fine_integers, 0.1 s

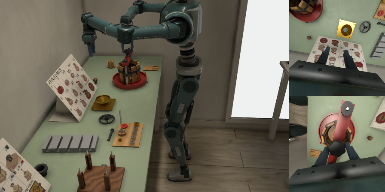R 389 -39 249, -1 3 -100, 89 47 1, 53. L 559 223 335, 0 1 -100, 1 100 1, 44. Base. Camera 43 1803 973, 11 -86 -51, -99 -11 -4
38945,-3909,24919,-16149,-26734,-317,5288,55940,22308,33472,-212,-31377,-122,4440,0,0,0

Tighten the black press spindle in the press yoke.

39021,-4205,24819,-22599,-21526,-23,4341,55964,22250,33454,-212,-31374,-133,4440,-3,3,-1
